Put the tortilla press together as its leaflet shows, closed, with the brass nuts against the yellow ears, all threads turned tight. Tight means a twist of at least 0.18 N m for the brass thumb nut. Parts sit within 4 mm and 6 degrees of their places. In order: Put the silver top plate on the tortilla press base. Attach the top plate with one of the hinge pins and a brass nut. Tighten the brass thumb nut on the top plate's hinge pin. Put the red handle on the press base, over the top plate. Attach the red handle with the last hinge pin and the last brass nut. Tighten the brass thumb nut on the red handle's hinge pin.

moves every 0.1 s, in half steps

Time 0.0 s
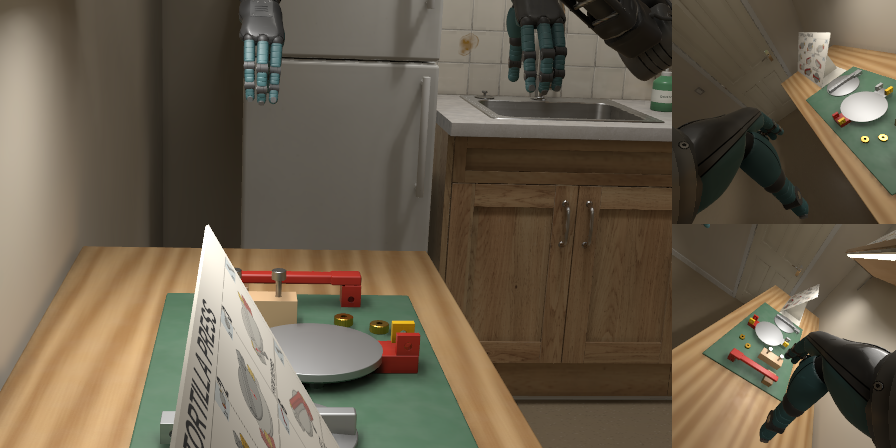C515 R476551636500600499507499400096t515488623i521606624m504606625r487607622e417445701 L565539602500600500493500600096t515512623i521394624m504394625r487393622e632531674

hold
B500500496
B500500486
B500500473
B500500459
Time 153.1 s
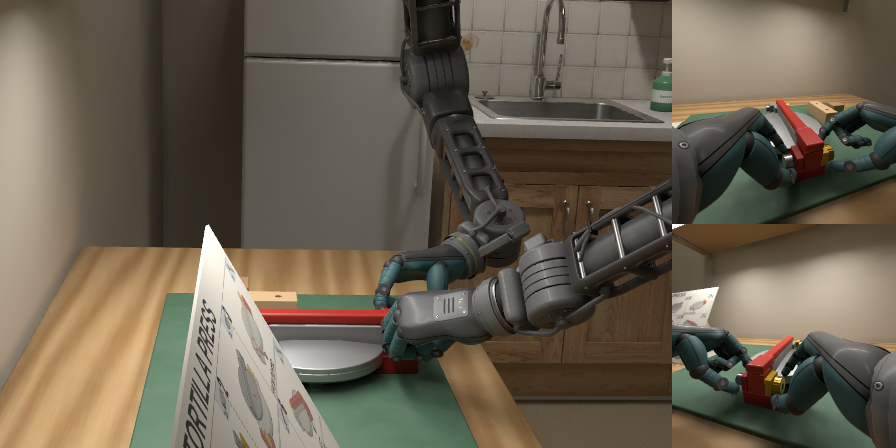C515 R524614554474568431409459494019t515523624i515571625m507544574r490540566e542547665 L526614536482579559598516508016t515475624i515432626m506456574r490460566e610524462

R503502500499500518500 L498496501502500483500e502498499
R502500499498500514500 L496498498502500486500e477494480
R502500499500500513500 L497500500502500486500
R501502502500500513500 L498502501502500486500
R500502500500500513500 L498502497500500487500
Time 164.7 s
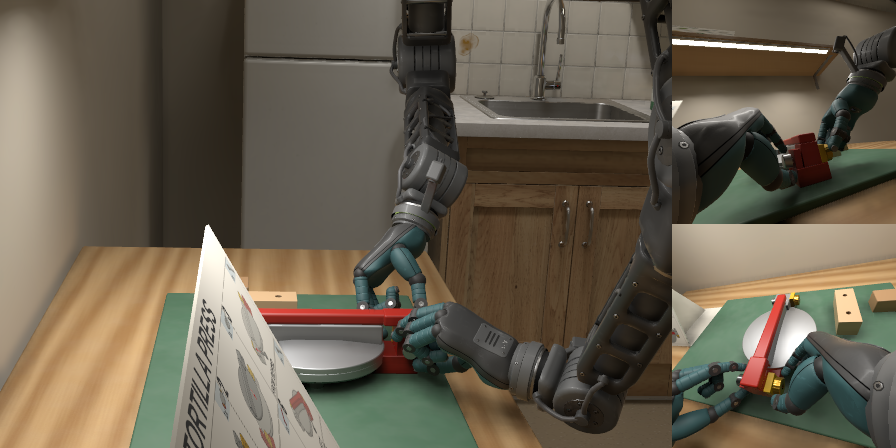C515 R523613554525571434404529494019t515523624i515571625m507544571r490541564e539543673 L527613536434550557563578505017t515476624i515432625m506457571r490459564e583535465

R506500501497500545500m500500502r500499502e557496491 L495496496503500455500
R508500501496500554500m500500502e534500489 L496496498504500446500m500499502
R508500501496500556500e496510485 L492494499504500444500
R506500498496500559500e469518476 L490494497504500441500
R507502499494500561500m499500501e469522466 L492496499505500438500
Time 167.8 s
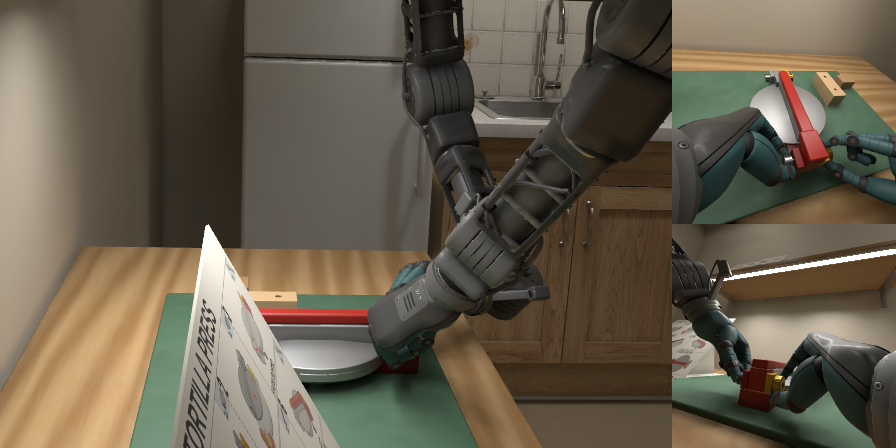C515 R524614554450550429432426495011t515528624i516562625m506544569r490540560e542551654 L526614536515577562597476507006t515469624i516441625m506456569r490460561e568510446

R496496501504500454500 L506500501496500546500
R497496500503500455500m500500497r500501498 L506500498497500548500m500500497r500499497
R494496499503500452500 L506502498497500548500e552528521
R493496501504500446500m500500497r500501498 L507502499496498556500m500500497r500499498
R490496500504500441500 L506502501495498562500
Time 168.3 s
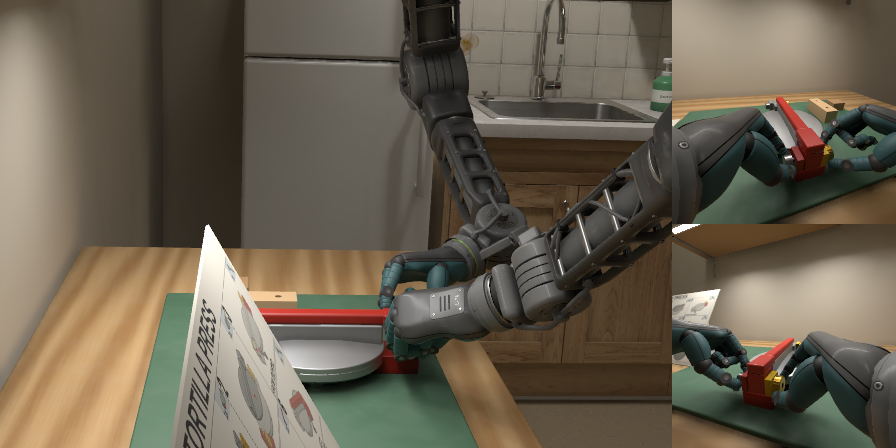C515 R524614554478569431407464494011t515528624i516562625m506544565r490541557e542546666 L526613536479578559598521507006t516470624i516441625m507456565r490459557e586518450

R491498502505500438500e508482537 L507504502496500564500
R493498501505500438500m500501499r500502499e523482530 L506504501496502564500m500499498r500499499e485548537
R493498501504500441500e522486521 L506506501497500561500
R492498499504500444500 L506506501497500558500
R493500501503500449500 L506506501496500554500
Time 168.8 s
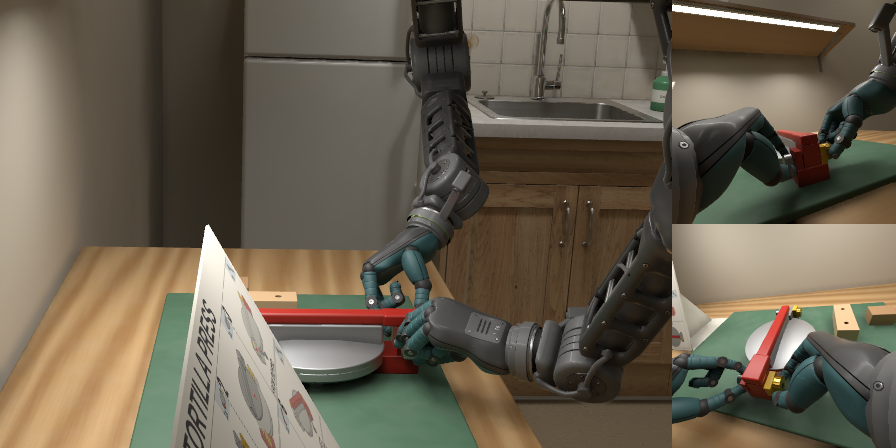C515 R524614554518573434402518494011t515528624i515562625m506545563r490543555e544543673 L527613536440557557572570506007t516469624i516440625m507455562r490458556e584531460

R496500501502500463500 L501504502497500538500
hold
hold
R500498500502500499500
R500498500
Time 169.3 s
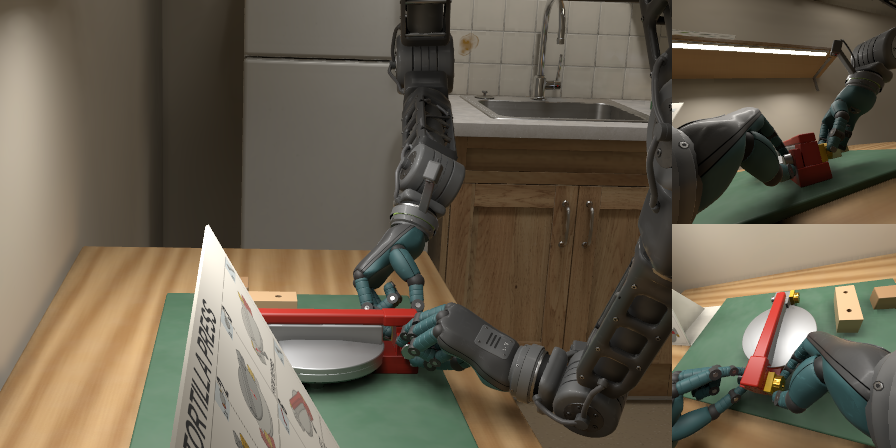C515 R524614554529570435406534494011t515528624i515563625m506545563r490543555e538543674 L527613536432547556559581505007t516469624i516440625m507455562r490457556e583536465

hold
Rt502518495i503483494 Lt500481494r500499500
Rt501509498i502492497 Lt500491497i501508497
Rt500499500i500501500 Lt500501500i500499500r500501500
Rt500497500i500502500 Lt500502500i500498500r500501500
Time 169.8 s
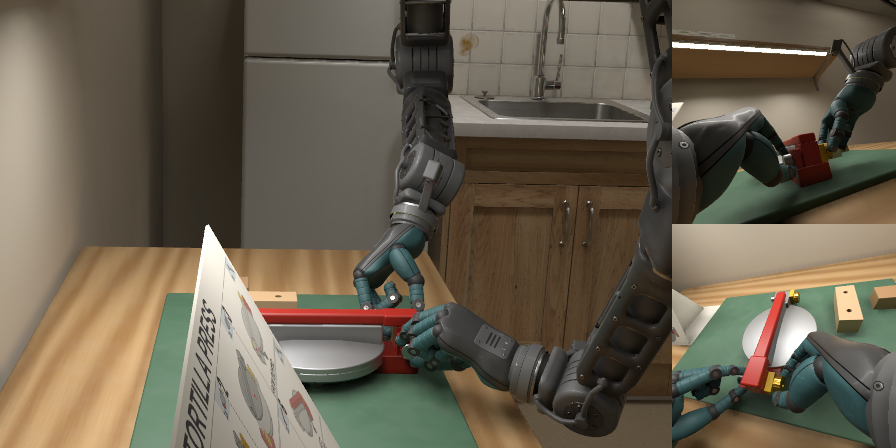C515 R524613554530570435406534494013t514527624i516565625m506545563r490543555e538543673 L527613536432547556559581505009t516471624i515439625m507455562r490457556e583535465

Rt500495500i499503500 Lt500504500i499496500
Ri500503500 L500500500t500504500i500494500m500501503r500501503
Rt500498500 Lt500504500i500494500m500500504r500501505
Ri500503500m500499505r500498504 Lt500502500i500497500m500501508r500501506
Rm500498507r500497506 Lt499500500r500501506
